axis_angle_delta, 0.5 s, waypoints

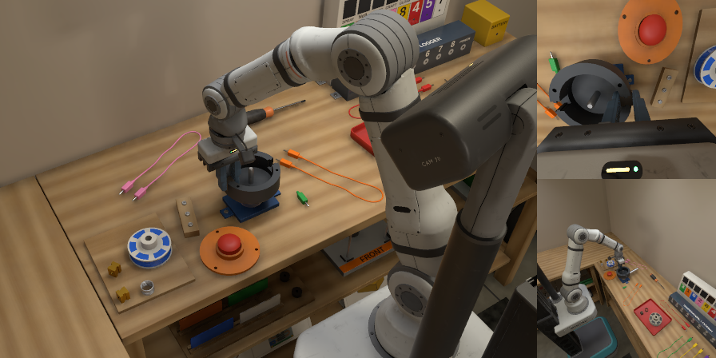R 508 129 947, 0 0 -100, 0 100 0, 19. Base. Camera -334 593 1920, 59 -39 -71, -53 -84 2

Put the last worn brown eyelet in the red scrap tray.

position: 0.0 -0.2 2.0; rotation: -0.14 -0.38 -0.92 0.7; gripper: 0.0
base: 0.0 0.0 0.0
